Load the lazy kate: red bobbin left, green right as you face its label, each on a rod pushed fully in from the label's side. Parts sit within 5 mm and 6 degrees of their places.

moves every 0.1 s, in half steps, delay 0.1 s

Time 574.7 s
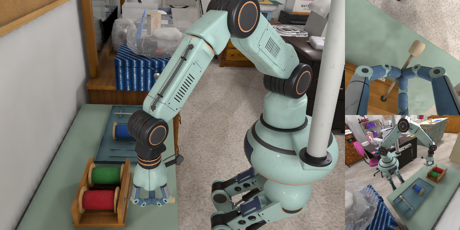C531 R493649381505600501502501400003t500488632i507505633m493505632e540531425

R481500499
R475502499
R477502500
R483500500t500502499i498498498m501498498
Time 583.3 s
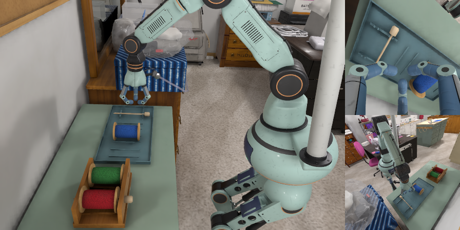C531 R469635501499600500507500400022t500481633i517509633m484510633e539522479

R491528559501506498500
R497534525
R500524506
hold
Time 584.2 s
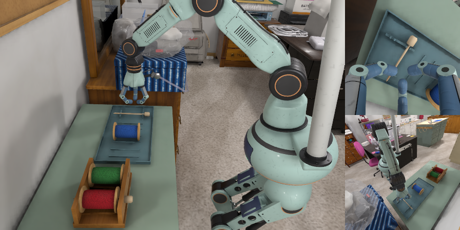C531 R468643512500600500503500400022t500481633i517509633m484510633e533531486

R500564500500500500500
R500554500
R500538500
R500518500
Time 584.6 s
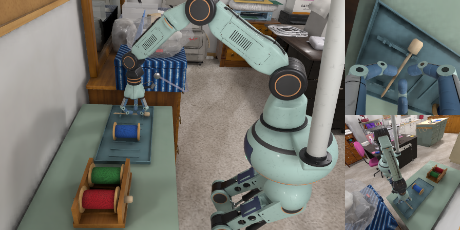C531 R467656512500600500503500400022t500481633i517509633m484510633e529538488

R500506500
hold
Rt500505500i495498500m504497500
hold
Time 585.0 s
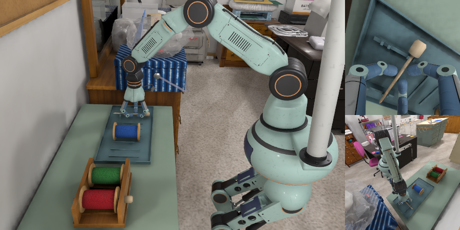C531 R467659512500600500503500400022t500481633i517509633m484510633e528539488

Rt500505500i495498500m504497500
Rt500504500i496497500m504497500
Rt500504500i496497500m504498500
Rt500499500i496497500m505498500
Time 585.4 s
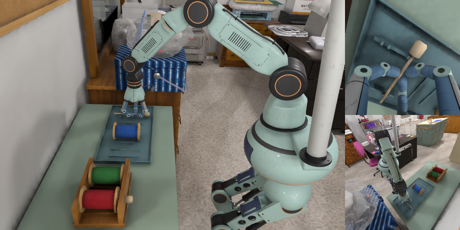C531 R467659512500600500503500400011t500486633i511507633m488507633e528539488

Ri495497500m505497500
Ri495497499m505497499
R500500500i495497499m505497499
Rt500503499i498498498m502498498
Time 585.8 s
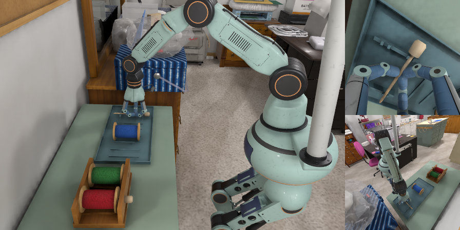C531 R467659512500600500503500400005t500485633i507504633m493504633e528539488

Rt500504498i497498496m503498496
hold
Rt500504498i496498497m504498497
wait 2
R501476498
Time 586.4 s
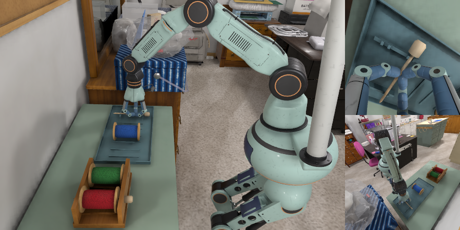C531 R467659512500600500503500400004t500487632i507504633m493504632e528539488

R502452494
R508432478
R516424457
R526440431501500498500
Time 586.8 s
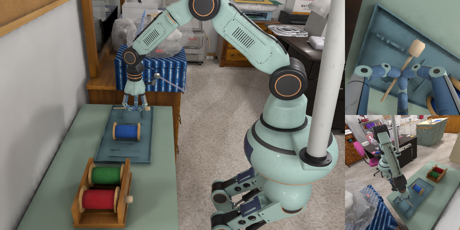C531 R469648508500600500503500400003t500487632i507504633m493504633e532533486

R534468410
R537488401
R537496401499500497500
R538498399
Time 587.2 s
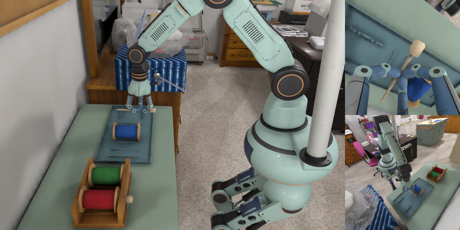C531 R476641489500600501503501400003t500487632i507504633m493504633e539522477

R538498399
R539498397
R538498399499500497500
R538500399
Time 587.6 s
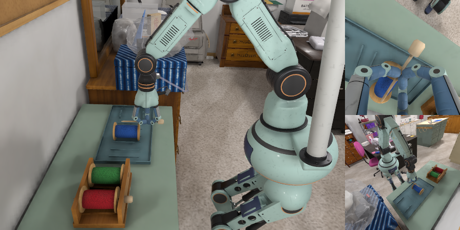C531 R485641467501600501503501400003t500487632i507504633m493504633e543516467

R539500397
R539498397
R540498400499500497500
R539498401
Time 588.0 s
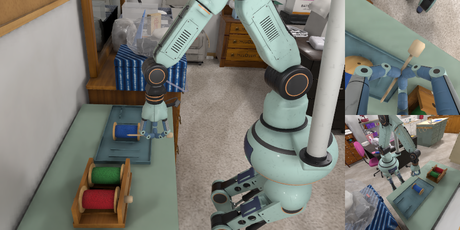C531 R493641445502600501502501400003t500487632i507504633m493504633e547513458

R538500399
R537500396
R533504399497500497500
R519518404
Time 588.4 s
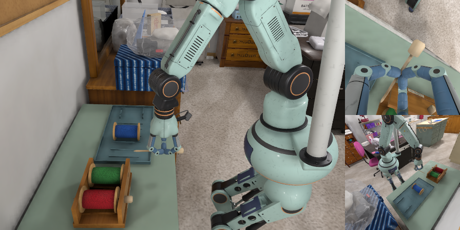C531 R502641423502600501502501400003t500487632i507504633m493504633e550512449

R499532416
R486538439
R483532466
R488518487
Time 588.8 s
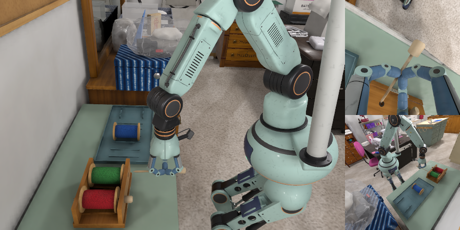C531 R502647407504600501502501400003t500488632i507504633m493504633e546518440

hold
hold
hold
R498500499499500502500
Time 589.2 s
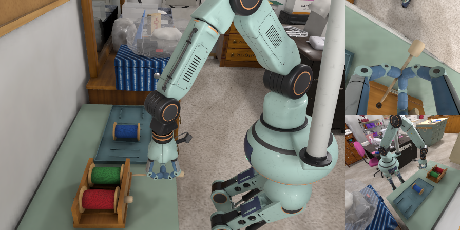C531 R501648406504600500502500400003t500488632i507504633m493504633e544520438

R495502496500502504500
R491502496500504504500
R490502498
R489500500
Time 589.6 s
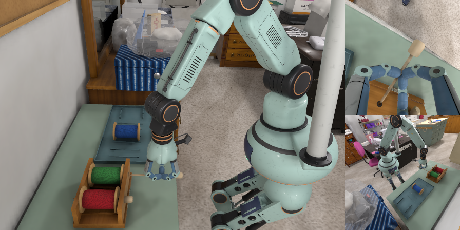C531 R499649405501600500501500400003t500488632i507504633m493504633e544520438

R487500500
R487500500
R489500500
R489500500
